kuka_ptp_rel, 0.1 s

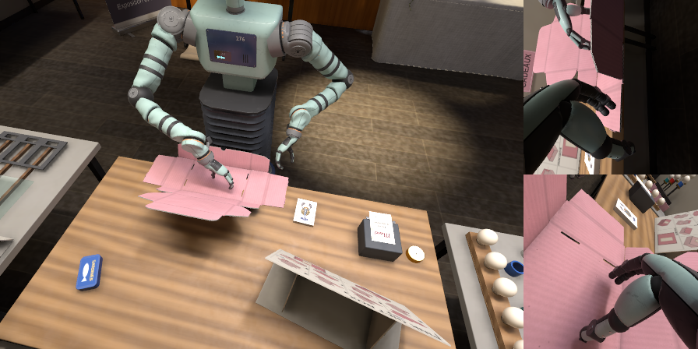R joints 54 27 -67 86 73 -53 8, 442 36 813, 0 1 -100, 33 94 1, 75, tips 13 -4 104, 17 83 105, 3 83 105. L joints -23 48 -21 133 14 -48 12, 296 273 814, 37 29 -88, -73 67 -9, 50, tips 12 -8 104, 18 -70 105, 3 -70 105. Torso joints 291. Base. Camera 1068 286 1689, -62 -9 -78, -19 98 4

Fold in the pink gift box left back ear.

R: PTP_REL {A1 -0.55, A2 1.05, A3 0.51, A4 1.61, A5 -1.11, A6 -0.09, A7 1.92}
R: GRIP(74.5)
L: PTP_REL {A1 3.94, A2 -0.39, A3 2.42, A4 -2.15, A5 6.70, A6 -3.87, A7 4.10}
L: GRIP(53.2)
L: SET_index({index_x 0.0, index_y -1.9, index_z 0.0})
